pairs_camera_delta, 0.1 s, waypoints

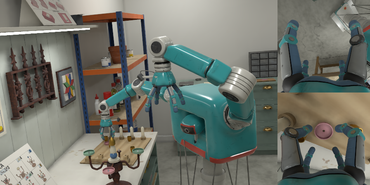R -215 300 2175, 8 98 20, -54 21 -81, 70, tips 0 -42 123, 41 0 123, 0 41 123, -41 0 123. L 97 47 1149, 9 98 20, -39 -15 91, 126, tips 0 73 123, 73 0 123, 0 -73 123, -73 0 123. Base. Camera 774, -9 -98 -20

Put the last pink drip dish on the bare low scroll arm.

R: position x=+1 y=+6 z=+1 grip=+1 thumb thumb_x=+0 thumb_y=+0 thumb_z=+0 index index_x=+0 index_y=+0 index_z=+0 middle middle_x=+0 middle_y=+0 middle_z=+0 ring ring_x=+0 ring_y=+0 ring_z=+0 | L: position x=+0 y=+0 z=+0 rotation rx=+0.0 ry=+0.0 rz=-0.1 | base forward=+0 left=+0 turn_left=-0.1
